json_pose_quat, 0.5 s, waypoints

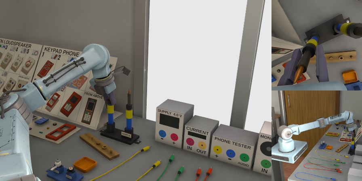R 657 219 147, 34 -9 -94, -24 -97 1, 30. Camera -170 -381 568, 80 48 -35, 52 -85 2
{"arm": {"position": [0.657, 0.219, 0.147], "rotation": [0.024, 0.977, -0.119, 0.177], "gripper": 0.030}}

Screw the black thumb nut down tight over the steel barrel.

{"arm": {"position": [0.670, 0.218, 0.146], "rotation": [-0.059, 0.928, 0.326, 0.168]}}
